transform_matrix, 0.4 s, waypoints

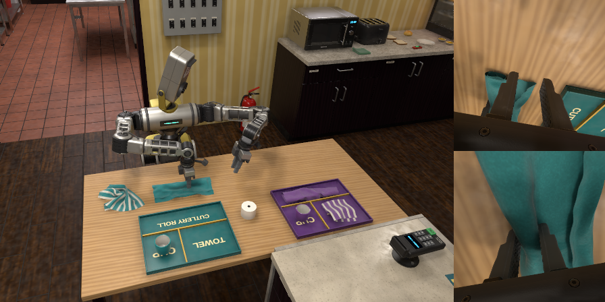R 397 25 15, 0 0 -100, 100 0 0, 23. L 455 243 117, 0 -31 -95, 100 0 0, 28. Base. Camera 1707 -229 1178, -77 26 -58, 29 95 4
right matrix: -0.002 1.000 0.003 0.397 1.000 0.002 0.004 0.025 0.004 0.003 -1.000 0.015; gripper: 0.023
left matrix: 0.004 1.000 -0.001 0.455 0.951 -0.004 -0.309 0.243 -0.309 0.000 -0.951 0.117; gripper: 0.028
base: 0.000 0.000 0.000

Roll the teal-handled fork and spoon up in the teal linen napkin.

right matrix: -0.001 1.000 0.002 0.397 1.000 0.001 0.004 0.025 0.004 0.002 -1.000 0.019; gripper: 0.021
